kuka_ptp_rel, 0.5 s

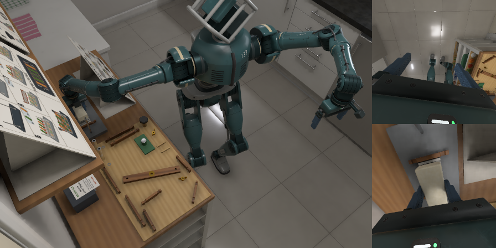R joints 119 77 88 73 75 67 20, -128 -701 85, 0 0 -100, -22 98 0, 49. L joints 129 26 -119 65 124 -97 32, 540 209 391, 0 0 -100, 0 -100 0, 110. Torso joints 406. Base. Camera 1032 -583 1403, -54 22 -81, 37 93 1

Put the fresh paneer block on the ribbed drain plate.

R: PTP_REL {A1 0.45, A2 1.22, A3 1.95, A4 -1.02, A5 -0.97, A6 -2.24, A7 0.44}
R: GRIP(47.1)
